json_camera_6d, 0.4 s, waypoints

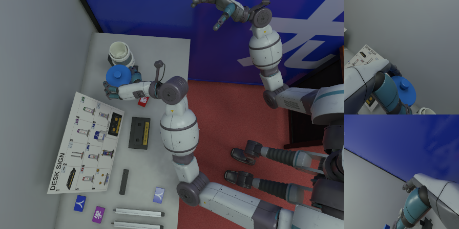R 139 -412 838, -81 53 -25, -58 -80 15, 119, tips 21 -14 152, 30 130 154, 6 130 155. L -208 -148 818, -53 -54 65, 79 -59 16, 93, tips 21 -3 153, 29 -117 154, 6 -117 154. Camera 1847, 0 -22 -98
{"right": {"position": [0.139, -0.412, 0.838], "rotation": [0.123, -0.264, -0.957, -0.577, -0.803, 0.148], "gripper": 0.119, "thumb": [0.021, -0.014, 0.152], "index": [0.030, 0.130, 0.154], "middle": [0.006, 0.130, 0.155]}, "left": {"position": [-0.208, -0.148, 0.818], "rotation": [-0.297, -0.604, -0.739, 0.795, -0.586, 0.159], "gripper": 0.093, "thumb": [0.021, -0.003, 0.153], "index": [0.029, -0.117, 0.154], "middle": [0.006, -0.117, 0.154]}}

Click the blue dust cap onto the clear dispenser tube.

{"right": {"position": [0.140, -0.412, 0.839], "rotation": [0.122, -0.264, -0.957, -0.577, -0.803, 0.148], "gripper": 0.119, "thumb": [0.021, -0.014, 0.152], "index": [0.030, 0.130, 0.154], "middle": [0.006, 0.130, 0.155]}, "left": {"position": [-0.231, -0.268, 0.856], "rotation": [-0.265, -0.619, -0.740, 0.832, -0.534, 0.149], "gripper": 0.079, "thumb": [0.024, -0.046, 0.149], "index": [0.029, -0.089, 0.154], "middle": [0.006, -0.104, 0.154]}}
